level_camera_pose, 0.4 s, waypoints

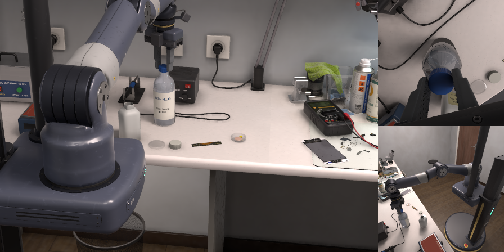R -70 671 1808, 0 100 3, 84 1 -54, 32. Camera 862, 0 44 90, 100 -1 0
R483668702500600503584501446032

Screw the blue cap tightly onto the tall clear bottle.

R483670702500600503584501446000
